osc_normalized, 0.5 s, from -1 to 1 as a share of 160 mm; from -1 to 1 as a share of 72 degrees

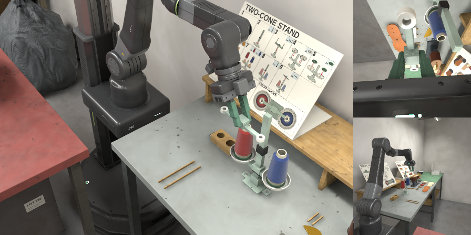R 698 -31 1116, 50 -2 -87, 3 100 -1, 24. Base. Camera 1271 -694 1888, -59 46 -66, 61 79 -1

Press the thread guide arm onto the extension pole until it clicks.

[0.076, 0.504, 0.068, -0.001, 0.001, 0.008, 1.00, 0.000, 0.000, 0.000]
